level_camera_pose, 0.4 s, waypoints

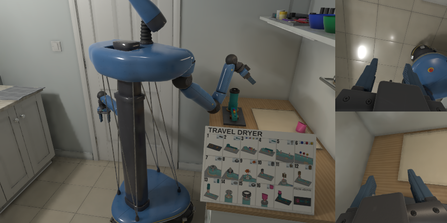R 569 486 1574, 72 65 23, 13 19 -97, 70. L -520 897 1768, 0 100 0, 98 0 -18, 56. Base. Camera 1547, 0 42 91, 100 0 0
R642621644572565523513519403070 L370724692500600500598500482056 B500500500

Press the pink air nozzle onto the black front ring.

R667630617564577501488511401070
